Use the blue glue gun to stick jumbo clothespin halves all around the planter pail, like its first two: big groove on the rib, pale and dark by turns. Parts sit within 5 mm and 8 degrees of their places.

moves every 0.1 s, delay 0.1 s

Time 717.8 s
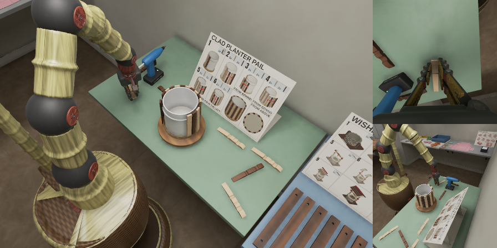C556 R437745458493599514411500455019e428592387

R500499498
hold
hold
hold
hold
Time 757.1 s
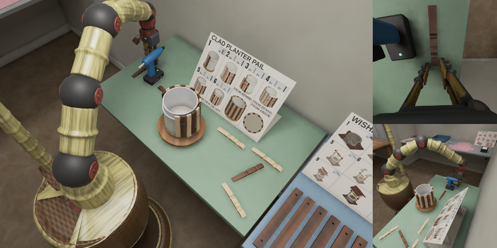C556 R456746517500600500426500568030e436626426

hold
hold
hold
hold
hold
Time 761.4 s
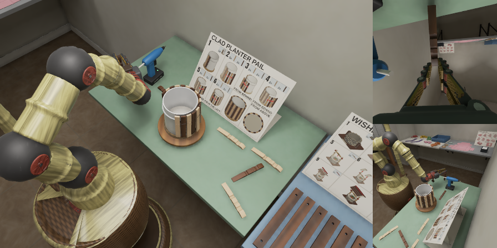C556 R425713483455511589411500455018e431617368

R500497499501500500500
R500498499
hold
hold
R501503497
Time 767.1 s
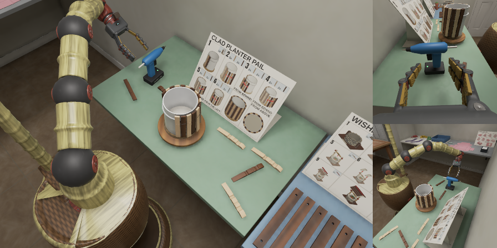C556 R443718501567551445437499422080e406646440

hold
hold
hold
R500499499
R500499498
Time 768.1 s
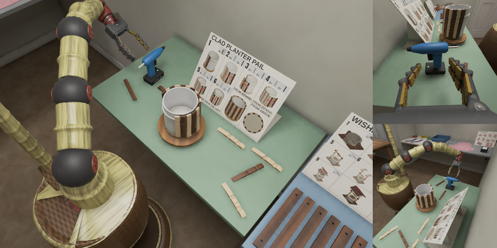C556 R443719501568550446438500422080e406646440

R515508487501498500500
R520512483500498500500
R523515480
R523515481500499500500
R521513483
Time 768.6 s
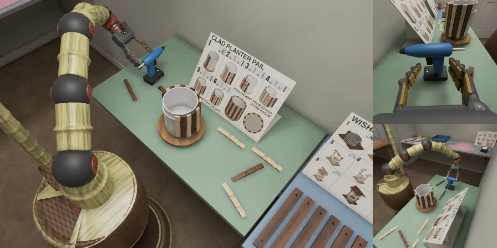C556 R452725495569550448440500420080e410641437

R518511485
R512507489
R507503494
R502499497
hold
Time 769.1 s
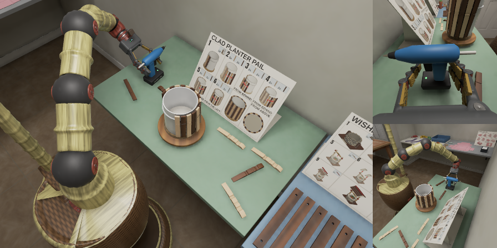C556 R460731489570550448440500420080e414638436

R500498498
R500499498500500501482
hold
R500498499
hold
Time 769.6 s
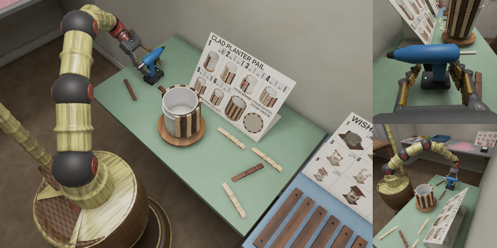C556 R460731488569550448440500420080e414638436

hold
hold
hold
hold
R500498498500500500491
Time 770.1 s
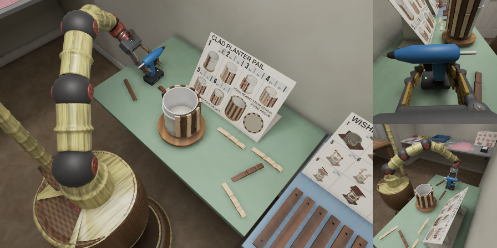C556 R460731489569550448440500420062e414638436

hold
hold
hold
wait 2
R500494499
R500489497
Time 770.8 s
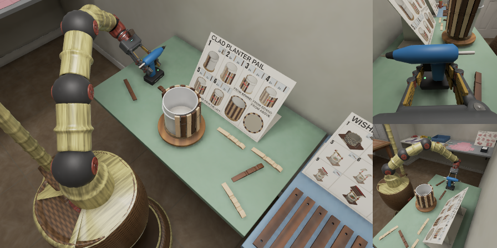C556 R460731488569550448440499420054e414638436

R498483491500502500500
R496480482500505500500
R493481469499508501500
R490485457498511501500
R488488450498513502500
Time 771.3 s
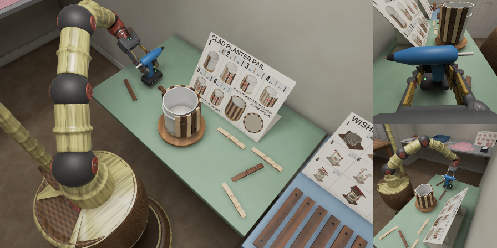C556 R458724482565550444435499424054e415631432

R487489449498514502500
R486489448498515503500
R486490448497515503500
R487490448498515503500
R487490448498515503500
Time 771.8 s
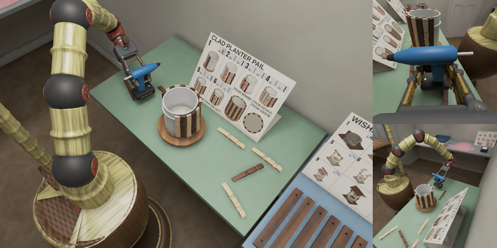C556 R451719453546550427418492443054e417618423

R487489448498515503500
R487490448498515503500
R487490448498515503500
R487490449498514503500
R487490450498514503500
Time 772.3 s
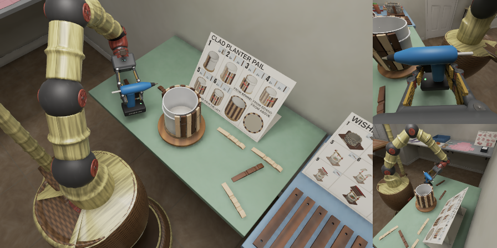C556 R444715426523550417407487466054e422607411

R488491454499513503500
R491493464499510502500
R494494477499507501500
R497496489
hold
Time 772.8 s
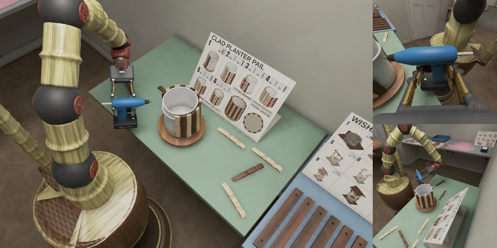C556 R439712408507549413403483483054e425599400

hold
hold
R504498499
R508499498
R513499498
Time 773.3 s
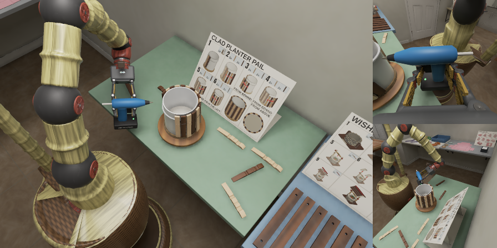C556 R440713408507549413403483483054e426599400

R515499498
R514499499
R510499499
R505499499
hold
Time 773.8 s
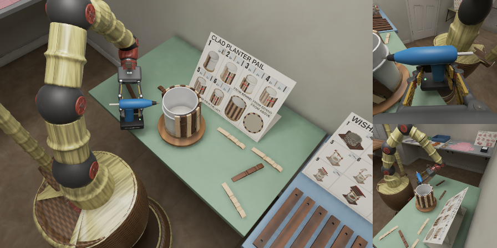C556 R446713408506549413403483483054e429600400

hold
R500498499500500501494
hold
hold
hold
hold
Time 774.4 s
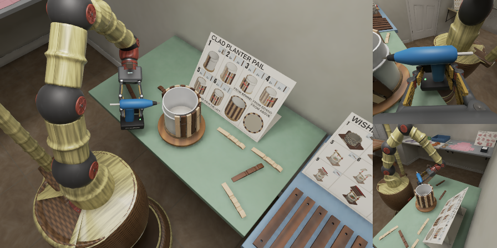C556 R447713408506549413403482483053e429600400

hold
R500500498
R500503498
R500506499
R500507499
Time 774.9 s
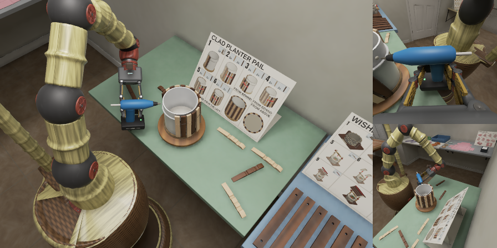C556 R447714408506549413403482483049e429600401

R500508499
R500508499
R500508499
R500507499501500500500
R500505498501500500505
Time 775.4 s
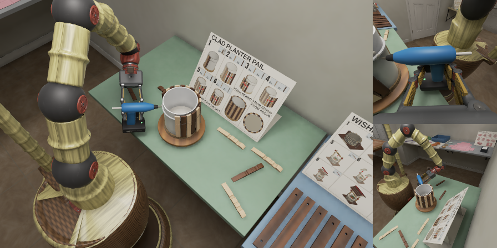C556 R447719408506549413403482483049e430603404

R500502498
hold
hold
hold
hold
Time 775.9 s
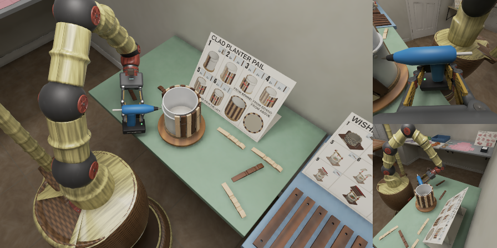C556 R447722408506549413403482483050e430604405

hold
hold
R496495498
R492492499
R489489504500498499500
R490489513500496499500
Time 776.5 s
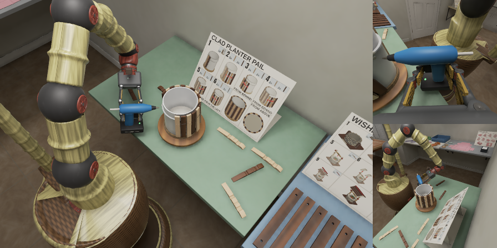C556 R445720408506550413403482483054e429603404

R497493531500491498500
R506499547501488497500
R512503558501485497500
R515505561501484497500
R515505562502483496500
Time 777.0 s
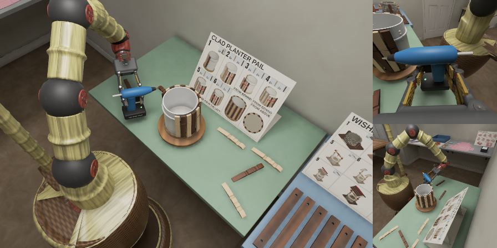C556 R446719430525550417408487464054e423608412

R515505562503483496500
R515505562503483496500
R516506562503482496500
R516505563503482497500
R515505562503483497500
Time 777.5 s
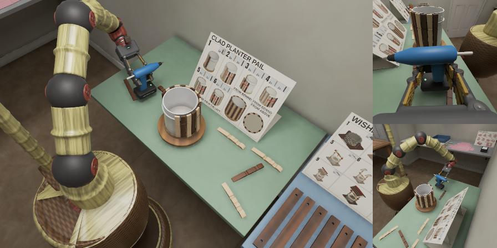C556 R454723463552550430422494438054e418623426

R514506556503484497500
R512509547503486498500
R508511531503490499500
R504512515502494499500
R502510504
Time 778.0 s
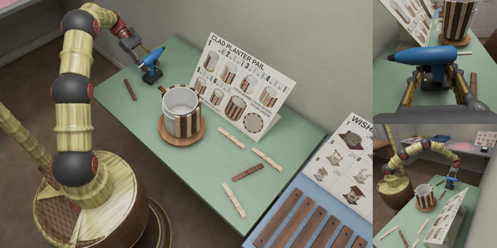C556 R459729487567550445437499423054e415637435

R501507500500499500526
hold
hold
hold
hold
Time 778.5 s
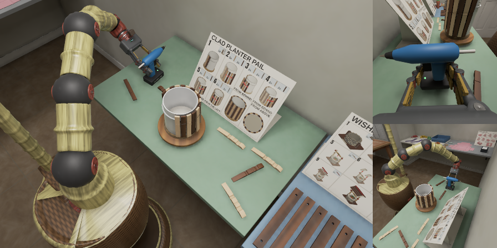C556 R459731488567550446438499422057e414640436

hold
hold
hold
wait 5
R500497498
hold
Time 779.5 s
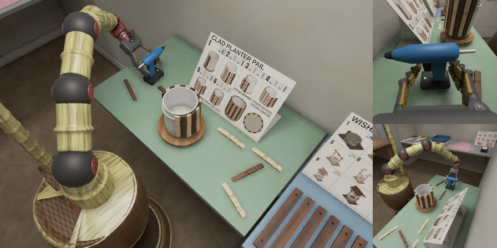C556 R459731488568550446438499422080e415640436

hold
hold
R496496502
R491493505
R484488511
R478484516
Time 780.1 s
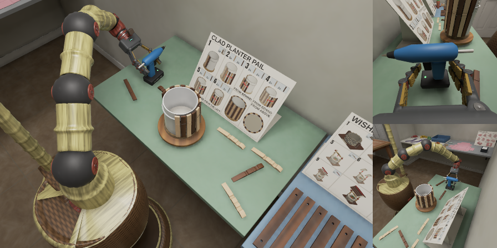C556 R458730489568550446438499422080e414640436

R472479519501500500500
R468479515502501501460
R466483499505503505460
R467491480508505510460
R470497462512507514500
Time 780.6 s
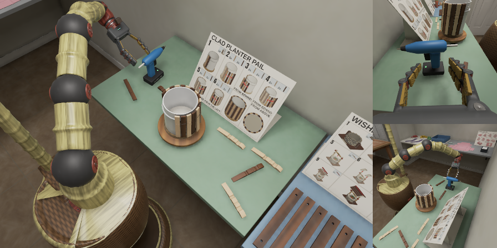C556 R443722497565554447436500423080e407641437

R473503451515509517462
R476507448518511518500
R478508450520513520500
R482509453522513521500
R488509457525514521500
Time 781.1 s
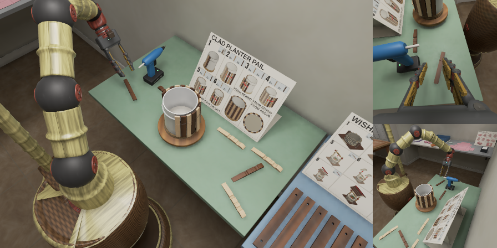C556 R430724477543579456427502432045e410610415

R492509460527515521500
R502508472526513519500
R513508487522511515500
R521512503514507509500
R524517512506504504500
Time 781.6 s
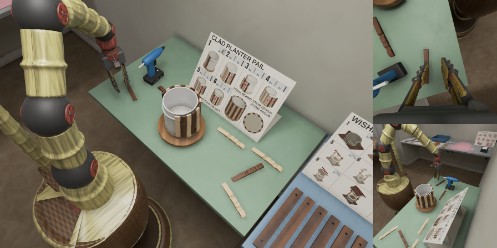C556 R428730459503600495412501452037e420591385

R518518512
R509514506
R502507498
R500501496
Re501498510
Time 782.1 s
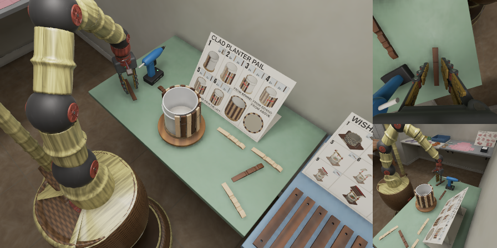C556 R435738463500600500411500455037e424594390

R500499499
hold
hold
hold
R500502498500500500495
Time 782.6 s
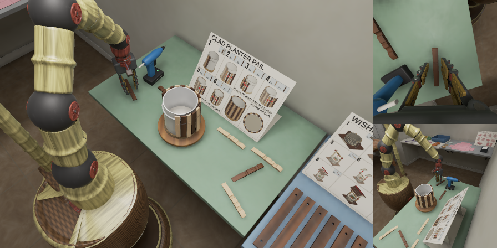C556 R435738463500600500411500455037e424593390

R500507499
R500511499
R500511499
R500509499
R500505499
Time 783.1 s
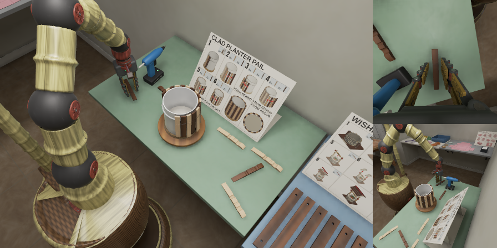C556 R435743463500600500411500455033e425596393

R499502498
hold
hold
R500498499500500500484
hold
hold
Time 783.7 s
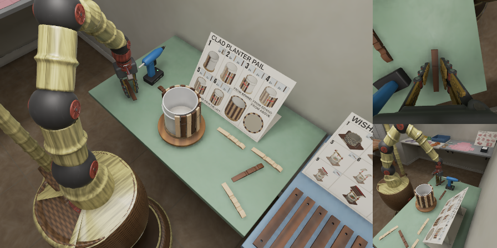C556 R435745463500600500411500455032e425596394

hold
hold
hold
hold
hold
R501493499500499500497
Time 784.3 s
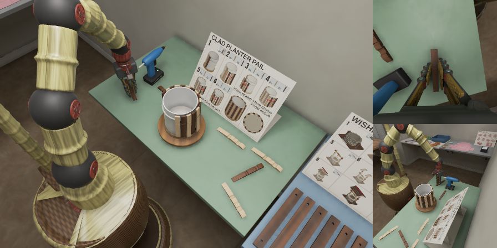C556 R435745463500600500411500455018e425596394

R502486497499499499497
R504478492495496497497
R507475484490491494497
R512477476483485489497
R516481469478481485497
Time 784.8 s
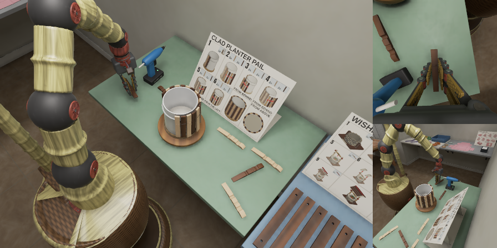C556 R436738460504600493414500449018e424594391

R519483466477480481497
R520482465478479478500
R520482464479478476500
R519481465481478475500
R519481466483479473500
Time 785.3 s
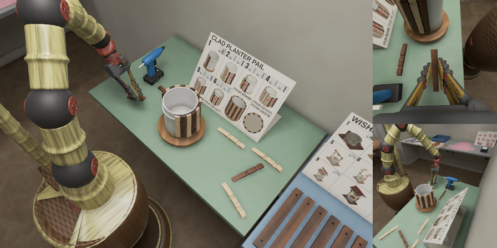C556 R445729443543583466437500422018e416595394

R519482466485479472500
R519482466487479471500
R519481467489478470500
R518481467491478470500
R518482468494479470500
